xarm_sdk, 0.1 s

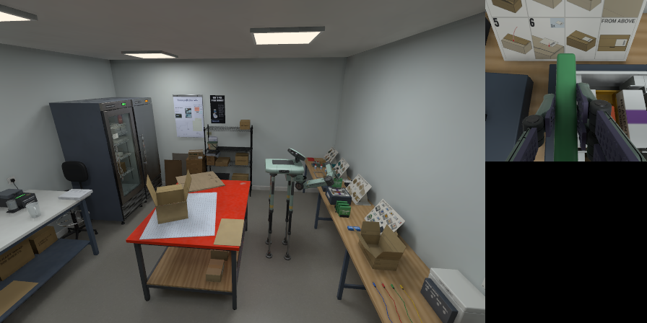R 729 175 1066, 59 -1 -81, -2 -100 0, 22. Base. Camera -295 -2616 2255, -8 94 -33, 100 8 0
arm.set_servo_cartesian([728.9, 174.9, 1065.8, -180.0, -36.2, -1.2])
arm.set_gripper_position(152)
base.move(0.0, 0.0, 0.0)

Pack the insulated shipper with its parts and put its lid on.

arm.set_servo_cartesian([728.0, 173.8, 1060.9, -180.0, -36.3, -1.1])
arm.set_gripper_position(72)
base.move(0.0, 0.1, 0.0)
